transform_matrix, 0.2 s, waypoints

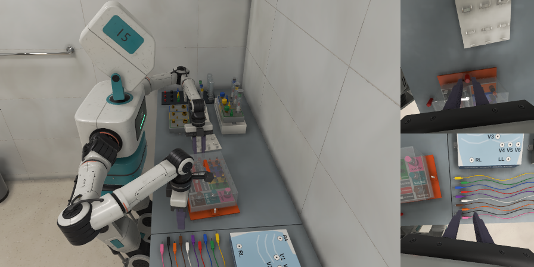R 336 -363 178, 1 0 -100, -5 -100 0, 35. L 381 128 57, 5 -20 -98, 97 23 0, 28. Base. Camera 398 -1009 994, -1 82 -58, 100 3 2
right matrix: 0.999 -0.053 0.005 0.336 -0.053 -0.999 -0.003 -0.363 0.005 0.003 -1.000 0.178; gripper: 0.035
left matrix: -0.225 0.973 0.048 0.381 0.952 0.230 -0.201 0.128 -0.207 0.001 -0.978 0.057; gripper: 0.028
base: 0.000 0.000 0.000

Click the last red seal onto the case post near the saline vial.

right matrix: 0.989 -0.149 0.003 0.324 -0.149 -0.989 0.005 -0.320 0.002 -0.005 -1.000 0.169; gripper: 0.036
left matrix: -0.225 0.973 0.047 0.379 0.952 0.229 -0.201 0.137 -0.206 0.000 -0.978 0.101
